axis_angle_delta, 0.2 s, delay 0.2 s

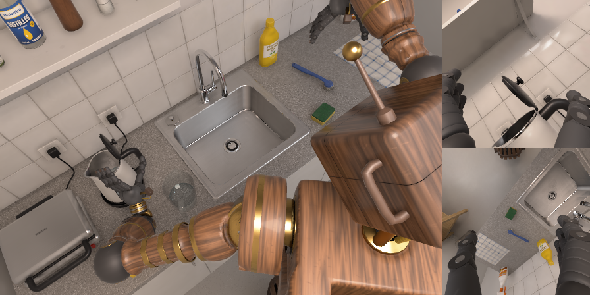R 665 44 1460, 0 0 -100, 0 100 0, 126, tips 0 -75 145, 23 74 147, 0 74 147, -23 74 147. L 315 711 1176, 74 38 55, 67 -36 -65, 126, tips 0 90 135, 23 -89 137, 0 -89 137, -23 -89 137. Camera -159 215 2133, 51 15 -85, 15 -99 -8

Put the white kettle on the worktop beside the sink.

right position: 0.0 0.0 0.0; rotation: 0.03 -0.48 0.88 0.1
left position: -2.1 2.6 -5.4; rotation: -0.98 -0.18 0.13 28.3; thumb: 0.0 0.0 0.0; index: 0.0 0.0 0.0; middle: 0.0 0.0 0.0; ring: 0.0 0.0 0.0
